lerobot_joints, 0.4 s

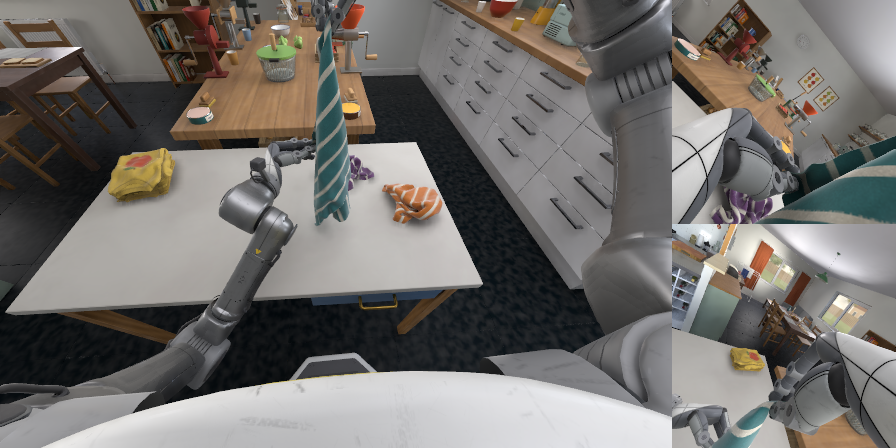R joints 85 55 -37 111 97 -67 20, 599 -32 1323, 8 31 -95, 47 82 32, 0, tips 17 40 134, 25 53 135, 7 56 137, -11 51 132. L joints 18 11 -31 125 -8 -51 110, 622 13 1079, 46 -88 -9, -89 -46 0, 0, tips 17 -44 135, 26 -56 136, 6 -54 136, -12 -51 131. Torso joints 722. Base. Camera 129 -8 1412, 60 -5 -80, -9 -100 0
{"right_j1.pos": 84.7, "right_j2.pos": 54.8, "right_j3.pos": -36.8, "right_j4.pos": 110.6, "right_j5.pos": 96.7, "right_j6.pos": -67.1, "right_j7.pos": 20.5, "right_grip.pos": 0, "right_thumb_x.pos": 16.7, "right_thumb_y.pos": 39.6, "right_thumb_z.pos": 134.5, "right_index_x.pos": 24.8, "right_index_y.pos": 53.2, "right_index_z.pos": 135.2, "right_middle_x.pos": 7.0, "right_middle_y.pos": 56.2, "right_middle_z.pos": 136.5, "right_ring_x.pos": -11.2, "right_ring_y.pos": 51.5, "right_ring_z.pos": 131.5, "left_j1.pos": 18.0, "left_j2.pos": 10.7, "left_j3.pos": -30.6, "left_j4.pos": 125.2, "left_j5.pos": -7.7, "left_j6.pos": -51.0, "left_j7.pos": 110.3, "left_grip.pos": 0, "left_thumb_x.pos": 17.3, "left_thumb_y.pos": -43.8, "left_thumb_z.pos": 135.5, "left_index_x.pos": 25.8, "left_index_y.pos": -56.2, "left_index_z.pos": 136.1, "left_middle_x.pos": 6.3, "left_middle_y.pos": -54.0, "left_middle_z.pos": 136.2, "left_ring_x.pos": -11.6, "left_ring_y.pos": -51.3, "left_ring_z.pos": 131.5, "t1.pos": 721.8, "forward.pos": 0.0, "left.pos": 0.0, "turn_left.pos": 0.0}

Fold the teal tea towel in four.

{"right_j1.pos": 85.4, "right_j2.pos": 55.6, "right_j3.pos": -38.5, "right_j4.pos": 113.3, "right_j5.pos": 91.8, "right_j6.pos": -66.6, "right_j7.pos": 27.9, "right_grip.pos": 0, "right_thumb_x.pos": 18.3, "right_thumb_y.pos": 58.5, "right_thumb_z.pos": 127.7, "right_index_x.pos": 22.5, "right_index_y.pos": 43.9, "right_index_z.pos": 131.3, "right_middle_x.pos": 6.5, "right_middle_y.pos": 49.2, "right_middle_z.pos": 132.9, "right_ring_x.pos": -11.2, "right_ring_y.pos": 51.4, "right_ring_z.pos": 130.8, "left_j1.pos": 24.4, "left_j2.pos": 28.3, "left_j3.pos": -26.8, "left_j4.pos": 131.3, "left_j5.pos": 13.7, "left_j6.pos": -56.5, "left_j7.pos": 108.4, "left_grip.pos": 0, "left_thumb_x.pos": 20.0, "left_thumb_y.pos": -65.5, "left_thumb_z.pos": 126.9, "left_index_x.pos": 21.9, "left_index_y.pos": -42.0, "left_index_z.pos": 130.0, "left_middle_x.pos": 5.8, "left_middle_y.pos": -46.2, "left_middle_z.pos": 132.2, "left_ring_x.pos": -11.6, "left_ring_y.pos": -51.9, "left_ring_z.pos": 131.4, "t1.pos": 721.6, "forward.pos": 0.0, "left.pos": -0.2, "turn_left.pos": 0.0}
